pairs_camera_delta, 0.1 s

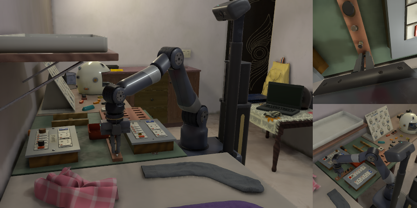R -160 180 1127, -1 97 25, 96 -6 27, 8. Base. Camera 462, 1 -97 -25

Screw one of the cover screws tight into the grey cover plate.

position x=+0 y=-16 z=-4 grip=-8 | base forward=+0 left=+0 turn_left=+0.0
